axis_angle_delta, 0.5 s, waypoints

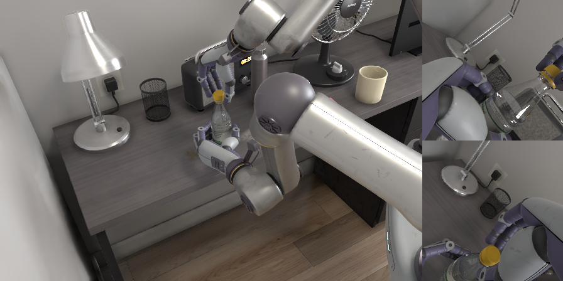R 559 -112 202, -1 0 -100, 90 -43 -1, 37, tips 16 25 137, 25 78 137, 5 78 138, -14 79 134. L 562 -112 98, 18 -98 -6, -98 -18 0, 45, tips 16 -16 137, 25 -77 138, 5 -77 138, -14 -77 134. Camera 273 655 745, 29 -71 -64, -94 -33 -7

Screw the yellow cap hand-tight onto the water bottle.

right position: -0.1 -0.1 0.0; rotation: 0.02 0.00 1.00 32.7; gripper: 0.7; thumb: 0.0 1.1 0.0; index: -0.1 -0.8 0.1; middle: 0.0 -0.9 0.0; ring: 0.1 -1.0 -0.1
left position: 0.0 0.0 0.0; rotation: 0.31 -0.19 0.93 0.8; gripper: 3.0; thumb: 0.1 -2.0 -0.3; index: 0.0 1.0 -0.2; middle: 0.0 0.6 -0.2; ring: 0.0 0.3 0.0
